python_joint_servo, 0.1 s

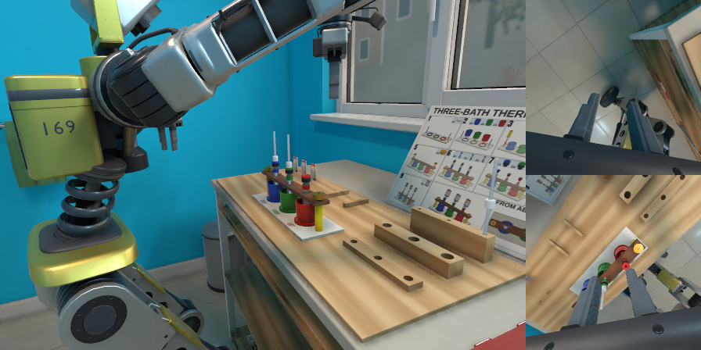R joints 123 45 -101 94 -65 101 -81, 438 -216 316, 0 0 -100, -77 -64 0, 32. L joints 103 103 -97 129 -88 97 -125, 270 410 153, 0 0 -100, 49 -87 0, 36. Torso joints 368. Base. Camera -92 -671 325, 56 78 -26, 80 -59 -5
right.servo_j([2.155, 0.777, -1.770, 1.634, -1.140, 1.758, -1.409])
right.gripper.move(0.032)
left.servo_j([1.798, 1.799, -1.687, 2.243, -1.544, 1.685, -2.185])
left.gripper.move(0.036)
torso.move(0.368)
base.move(0.000, 0.000, 0.000)

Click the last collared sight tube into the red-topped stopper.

right.servo_j([2.150, 0.870, -1.802, 1.567, -1.201, 1.794, -1.570])
left.servo_j([1.799, 1.799, -1.685, 2.243, -1.542, 1.689, -2.184])
torso.move(0.366)
